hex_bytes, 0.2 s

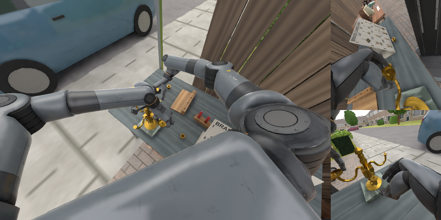R -39 588 442, 4 71 -71, -100 0 -5, 26, tips 16 26 124, 25 68 125, 6 68 125, -13 40 67. L -15 558 253, -3 100 4, -89 -4 45, 44, tips 17 -16 124, 26 -76 125, 6 -76 124, -14 -43 56. Base. Head -23 59. Camera 751, 0 86 51, 100 0 0

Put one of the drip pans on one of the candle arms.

800800800800800800BAB8008008008008008008008008008008008008008008008008008008017FE8708038017BB8028007BB805800800800800800800800800
